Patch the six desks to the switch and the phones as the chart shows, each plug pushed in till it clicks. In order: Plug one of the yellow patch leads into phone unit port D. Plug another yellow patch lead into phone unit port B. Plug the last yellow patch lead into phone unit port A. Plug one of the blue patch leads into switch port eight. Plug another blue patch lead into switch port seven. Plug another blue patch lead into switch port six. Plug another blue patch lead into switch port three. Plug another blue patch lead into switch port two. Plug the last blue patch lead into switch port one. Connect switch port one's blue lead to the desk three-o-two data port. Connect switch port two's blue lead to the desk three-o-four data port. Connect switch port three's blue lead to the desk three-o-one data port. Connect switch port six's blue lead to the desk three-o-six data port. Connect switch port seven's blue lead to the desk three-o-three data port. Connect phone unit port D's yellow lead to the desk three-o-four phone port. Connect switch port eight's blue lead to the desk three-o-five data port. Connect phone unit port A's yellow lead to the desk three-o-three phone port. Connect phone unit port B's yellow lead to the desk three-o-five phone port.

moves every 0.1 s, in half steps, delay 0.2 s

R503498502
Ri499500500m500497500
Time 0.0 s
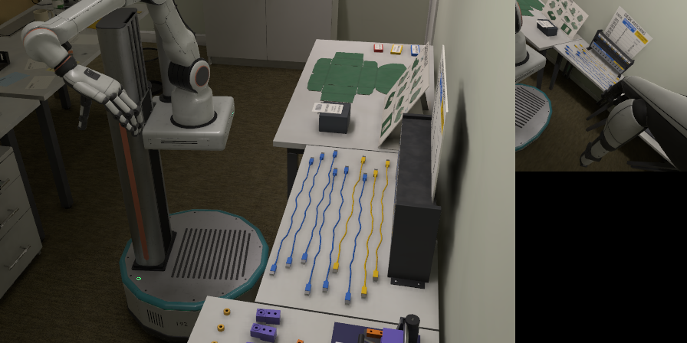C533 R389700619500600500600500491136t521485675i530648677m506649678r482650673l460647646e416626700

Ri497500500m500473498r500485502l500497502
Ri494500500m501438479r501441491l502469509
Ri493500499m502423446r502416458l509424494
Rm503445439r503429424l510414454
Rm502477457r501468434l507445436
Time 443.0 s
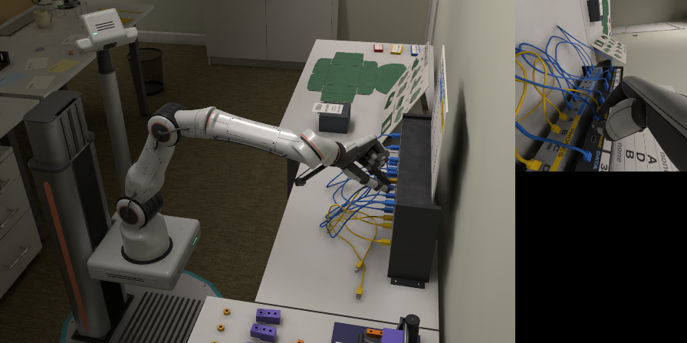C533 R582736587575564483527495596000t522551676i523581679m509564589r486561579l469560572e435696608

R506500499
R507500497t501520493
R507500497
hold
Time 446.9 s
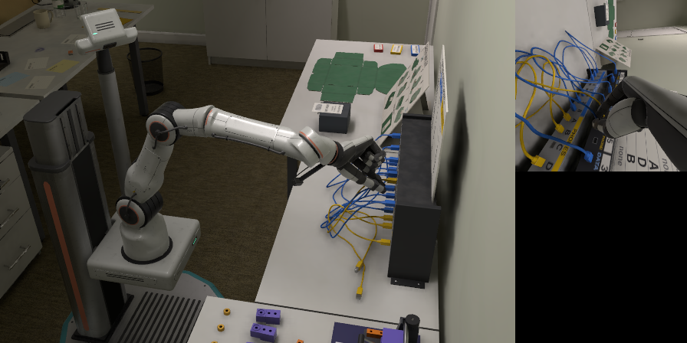C533 R580737588574565482524500597000t523555677i525576679m509561592r486558582l470558574e434695609

R516500494
hold
hold
R504502498
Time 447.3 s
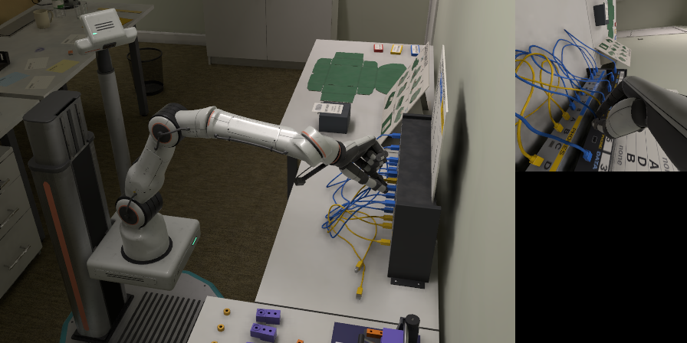C533 R581736587574565482523500597000t524555677i526577679m509563589r486560580l469559573e436696608

R497502498m500501500r500501500
R497502498t499514495i500485494m500500503r500500502l501499502
R498502499t499502498i499498498m500498510r500498509l502496504
Rt498494500i498507500m500498513r500498507l501497510
Rt499492500i498508500m500499507r500498510
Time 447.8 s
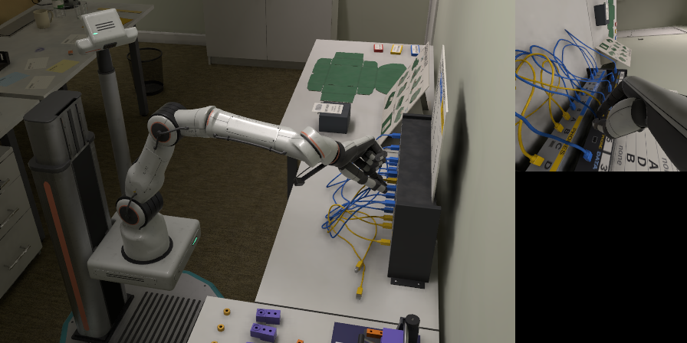C533 R580737587574565482523500597000t523555677i525577679m509564590r486560580l469559573e435695609

Rt499492501i498508500m500500503r500499507l500500506
Rt500496500i499504500m500500503r500498504
Rt501500500i500501500r500500502l500500502
Rm500500503
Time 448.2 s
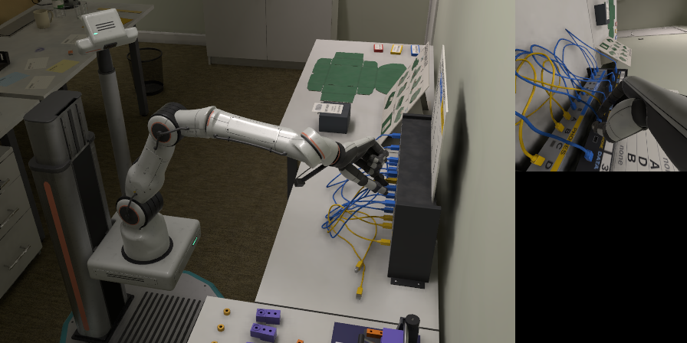C533 R581737587574565482524500597004t521548676i522584678m509562601r486557592l470556583e435696609

Rt500501500
hold
hold
R483484504
R464470508t500497500i499503500
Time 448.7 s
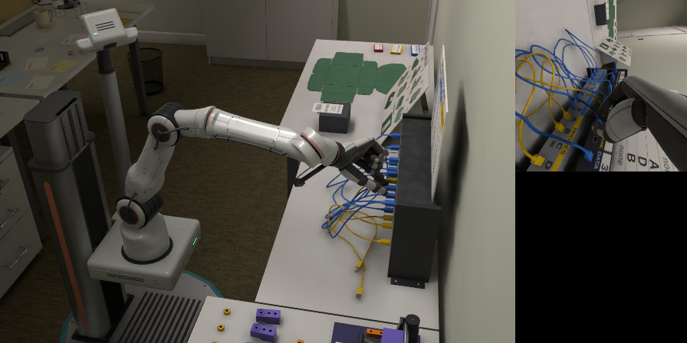C533 R581737587574565482524500597005t521548676i522585678m509562605r486557594l469556585e435695609

R438460513t500491500i499509500
R417460516503504502500t500486500i499514500
R403468514510514504500t500488500
R402480509515526507500
